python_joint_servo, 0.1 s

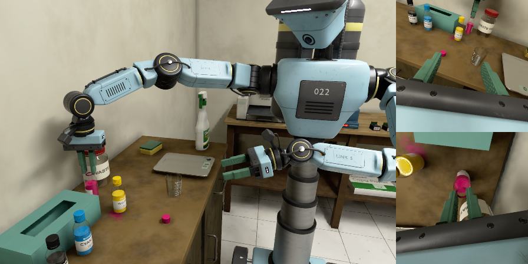R joints -67 120 22 39 136 -72 -52, 413 -695 109, 0 0 -100, 29 -96 0, 17. L joints 61 3 -88 96 24 -23 38, 363 -271 139, 21 -94 -26, -98 -21 0, 72. Torso joints 329. Camera 1060 -183 500, -91 -23 -33, -24 97 0
right.servo_j([-1.172, 2.098, 0.387, 0.684, 2.377, -1.262, -0.907])
right.gripper.move(0.017)
left.servo_j([1.065, 0.044, -1.537, 1.667, 0.423, -0.402, 0.668])
left.gripper.move(0.072)
torso.move(0.329)

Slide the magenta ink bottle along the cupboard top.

right.servo_j([-1.176, 2.098, 0.388, 0.683, 2.378, -1.260, -0.907])
right.gripper.move(0.044)
